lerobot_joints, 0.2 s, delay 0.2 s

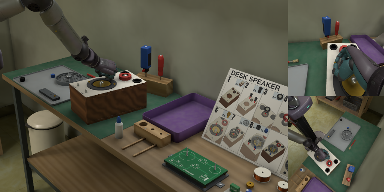R joints 65 71 43 103 1 -17 -18, 577 -173 137, 29 41 -86, 85 -53 4, 0, tips 17 36 106, 19 54 108, 6 44 67, -10 42 60, -22 40 54. Torso joints 886. Base. Camera -424 -1495 821, 62 66 -43, 73 -68 1
{"j1.pos": 65.2, "j2.pos": 70.5, "j3.pos": 43.1, "j4.pos": 103.5, "j5.pos": 0.8, "j6.pos": -17.3, "j7.pos": -17.9, "grip.pos": 0, "thumb_x.pos": 17.4, "thumb_y.pos": 36.2, "thumb_z.pos": 106.0, "index_x.pos": 18.8, "index_y.pos": 54.5, "index_z.pos": 107.7, "middle_x.pos": 6.1, "middle_y.pos": 44.3, "middle_z.pos": 66.7, "ring_x.pos": -10.2, "ring_y.pos": 41.8, "ring_z.pos": 59.5, "little_x.pos": -21.7, "little_y.pos": 40.0, "little_z.pos": 53.9, "t1.pos": 886.3, "forward.pos": 0.0, "left.pos": 0.0, "turn_left.pos": 0.0}

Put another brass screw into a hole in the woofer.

{"j1.pos": 65.6, "j2.pos": 71.0, "j3.pos": 43.2, "j4.pos": 103.6, "j5.pos": 0.3, "j6.pos": -17.5, "j7.pos": -18.0, "grip.pos": 0, "thumb_x.pos": 17.7, "thumb_y.pos": 38.9, "thumb_z.pos": 104.7, "index_x.pos": 18.8, "index_y.pos": 52.4, "index_z.pos": 106.4, "middle_x.pos": 6.0, "middle_y.pos": 44.4, "middle_z.pos": 67.1, "ring_x.pos": -10.3, "ring_y.pos": 42.0, "ring_z.pos": 59.4, "little_x.pos": -21.3, "little_y.pos": 40.0, "little_z.pos": 53.8, "t1.pos": 886.3, "forward.pos": -0.1, "left.pos": -0.1, "turn_left.pos": 0.0}
